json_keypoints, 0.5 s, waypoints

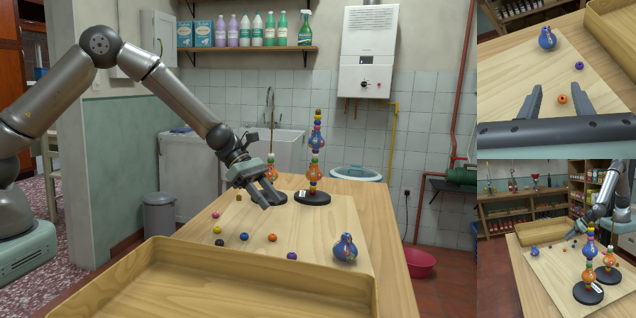R 290 -614 110, -26 -72 -64, -94 34 0, 44. Camera -515 -803 406, 92 32 -22, 33 -94 2
{"arm": {"points": [321.7, -527.2, 187.0, 320.5, -624.7, 110.2, 260.4, -602.8, 109.9]}}

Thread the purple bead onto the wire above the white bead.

{"arm": {"points": [252.5, -595.7, 145.3, 234.4, -691.4, 68.2, 179.1, -659.3, 68.0]}}
